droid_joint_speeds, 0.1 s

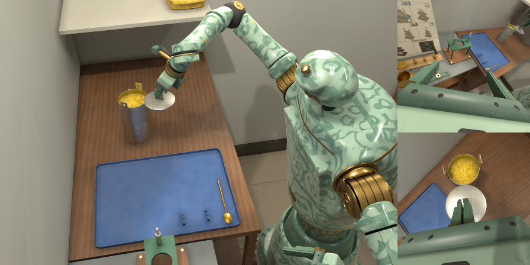R joints 149 51 -120 110 -125 103 54, 554 -321 256, 43 -28 -86, -55 -83 -1, 3. L joints 3 66 63 121 -102 111 -45, 389 403 305, 62 -56 -55, -63 -78 8, 110. Torso joints 226. Base. Camera 623 749 1112, -13 -70 -70, -98 20 -2

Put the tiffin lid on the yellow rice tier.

[-0.17, 0.02, -0.09, -0.42, -0.05, -0.20, -0.35, 1.00, 0.00, 0.00, 0.00, 0.00, 0.00, 0.00, -0.01, 0.00, 0.001, 0.000, 0.000, 0.00]
